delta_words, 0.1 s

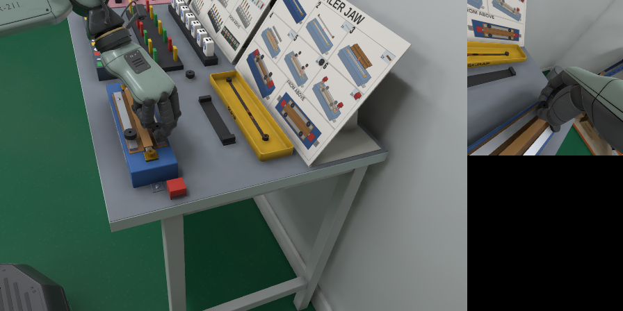R -121 485 604, 1 100 1, 77 0 -63, 14, tips 18 40 148, 31 73 149, 8 73 149, -13 52 68. Base. Camera 1361, 5 68 73, 100 -7 0

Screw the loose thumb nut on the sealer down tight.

R right 1 up 1 cw 20 tipleft 1 close 14t503514496i499495498m500494498r500500500 B500500500
